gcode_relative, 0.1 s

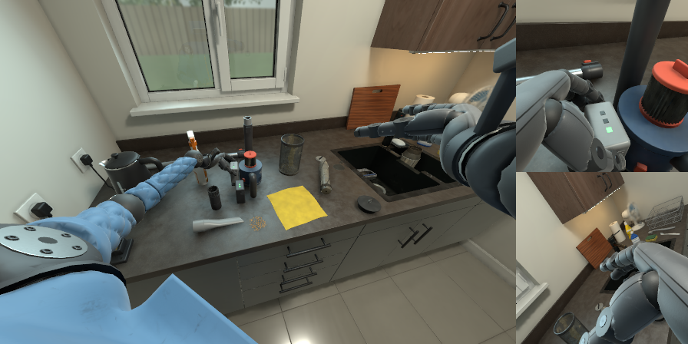R 466 -1 482, 55 75 -37, 82 -57 6, 96, tips 17 -13 122, 29 106 124, 6 107 125, -18 107 121. L 629 496 87, 39 -54 -74, -81 -59 0, 59, tips 18 -8 124, 27 -84 125, 6 -84 124, -14 -43 57. Camera 102 46 606, 67 40 -62, 51 -86 0

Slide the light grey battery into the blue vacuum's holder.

T2 G91 G1 X-0.6 Y-0.3 Z-4.9 A0.0 B0.0 C0.0 S44.1
